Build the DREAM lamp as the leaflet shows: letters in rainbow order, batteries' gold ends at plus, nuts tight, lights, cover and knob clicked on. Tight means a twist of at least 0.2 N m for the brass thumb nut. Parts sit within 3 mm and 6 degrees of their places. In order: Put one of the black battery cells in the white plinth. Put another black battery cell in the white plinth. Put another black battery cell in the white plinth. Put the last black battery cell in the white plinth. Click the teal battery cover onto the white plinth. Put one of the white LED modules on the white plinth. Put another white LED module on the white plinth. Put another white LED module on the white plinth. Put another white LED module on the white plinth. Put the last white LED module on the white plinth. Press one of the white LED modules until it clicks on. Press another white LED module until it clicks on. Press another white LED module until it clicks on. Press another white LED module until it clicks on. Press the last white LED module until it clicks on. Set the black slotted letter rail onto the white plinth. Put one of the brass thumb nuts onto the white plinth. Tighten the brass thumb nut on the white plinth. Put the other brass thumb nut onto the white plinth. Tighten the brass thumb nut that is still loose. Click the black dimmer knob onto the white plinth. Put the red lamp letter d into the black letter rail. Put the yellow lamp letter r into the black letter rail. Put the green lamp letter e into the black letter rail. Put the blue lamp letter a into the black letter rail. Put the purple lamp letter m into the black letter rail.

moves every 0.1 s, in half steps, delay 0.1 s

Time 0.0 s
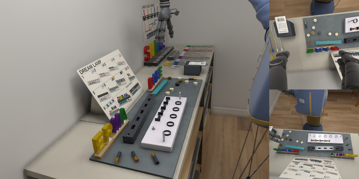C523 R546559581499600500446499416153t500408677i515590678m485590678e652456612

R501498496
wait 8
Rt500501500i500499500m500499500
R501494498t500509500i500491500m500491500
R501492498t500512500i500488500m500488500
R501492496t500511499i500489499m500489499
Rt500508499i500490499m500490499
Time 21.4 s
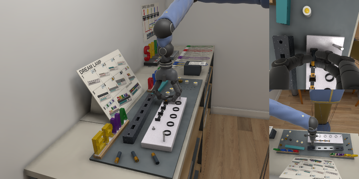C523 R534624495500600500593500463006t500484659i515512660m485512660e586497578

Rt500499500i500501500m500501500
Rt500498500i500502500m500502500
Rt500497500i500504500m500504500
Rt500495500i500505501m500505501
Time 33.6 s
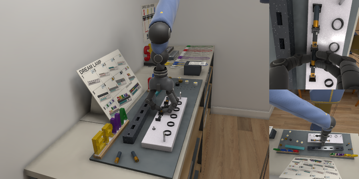C523 R524624469501600502593500464013t500480658i515515659m485515658e561475546

Ri500507501m500507502
Ri500504500
Ri500499500m500501500
Rm500499500
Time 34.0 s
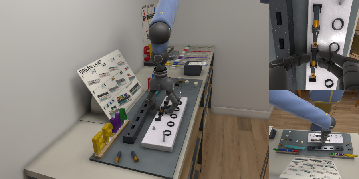C523 R524624469501600502593500464021t500478658i515521660m485522660e561475546

Rm500498500
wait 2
R498482493500498500500t500498500i500502500m500501500
R492466483500496500500
R480456453500486500500
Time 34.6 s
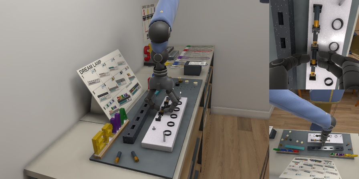C523 R523622468500600502594500465022t500477658i515521660m485521660e561474546

R467456420500478500500e467472434
R453462395500470500500e455474410
R447472385500466500500e452486405
R446482383498466499500e452498399
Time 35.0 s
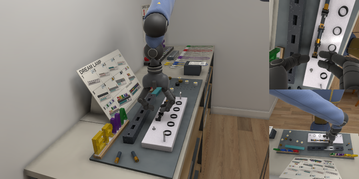C523 R514613448500600502599500485024t500476658i515522660m485522660e553468528

R444488382498466501500e454504398
R446496383498466501500e457508394
R448504383498466501500e460514391
R446512383498466501500
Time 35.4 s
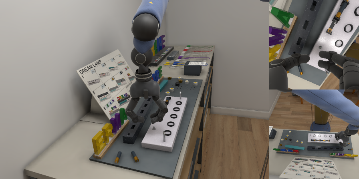C523 R501612424501600501599499510024t500476658i515522660m485522660e543468504

R449520388499466502500
R456528404499472502500
R466534428498480501500
R481532457498488501500
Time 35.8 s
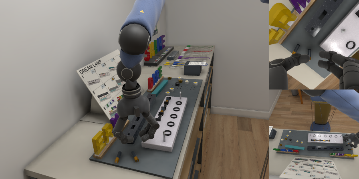C523 R492617405501600501596499529024t500476658i515522660m485522660e538472487

R492524483
R501514498
R504508501e497520512
R504502501499500502500e497518512
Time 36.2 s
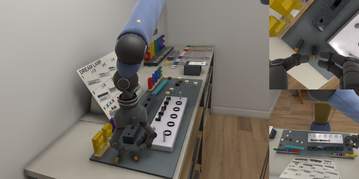C523 R490622401500600500595500533024t500476658i515522660m485522660e536478481

hold
R501496498
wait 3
R499506502
R498516501500502500500
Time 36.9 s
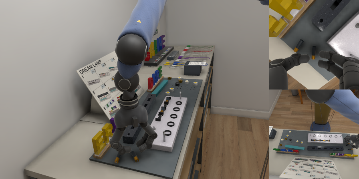C523 R490623401500600500594500533024t500476658i515522660m485522660e536480482

R499528502
R500534500e492544506
R500530500e491554510
R502518501e494542513
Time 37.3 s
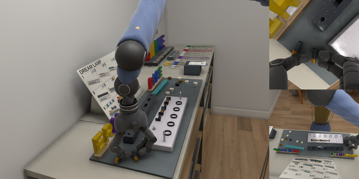C523 R490629401500600500595500532024t500476658i515522660m485522660e534487483

R502506499e497520503
Re498512499
R502498499
Rt500505500i500496500m500496500
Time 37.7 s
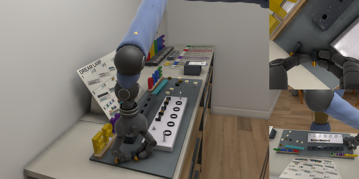C523 R490631401500600500595500532024t500476658i515522660m485522660e534490484

Rt500506500i500495500m500495500
Ri500495500m500495500
Rt500503500i500495500m500495500
Rt500503500i500495500m500495500
